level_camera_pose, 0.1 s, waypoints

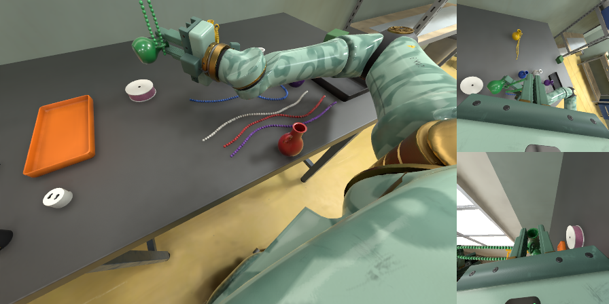R -141 147 395, -87 -9 49, 0 98 18, 22. L -149 -29 355, 46 58 67, 87 -46 -20, 4. Camera 270, 0 83 55, 100 0 0
R465537349413491549500598518022 L463493339546558567587454480004

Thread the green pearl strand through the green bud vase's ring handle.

R465537349413491549500598518000 L463496339546558567587455480000
